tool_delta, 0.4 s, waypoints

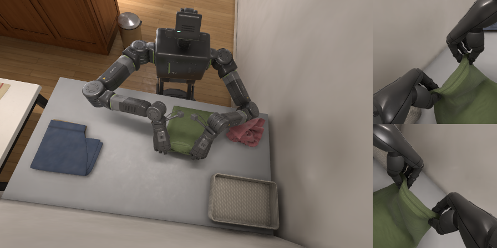R 11 889 222, 10 99 -6, 17 -8 -98, 2, tips 17 36 124, 22 54 126, 5 52 126, -13 47 122, -28 49 109. L 141 889 203, -12 99 -3, 45 8 89, 2, tips 17 -38 125, 22 -55 127, 4 -54 126, -12 -47 122, -27 -49 109. Base. Camera 1039, 11 92 37, 99 -12 0

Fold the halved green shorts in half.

R501497497500500500498t504540478i498474488m500487493r500500500l500500500 L500503497500500500498t505459478i497528486m500511494r500500500l499500500 B500500500
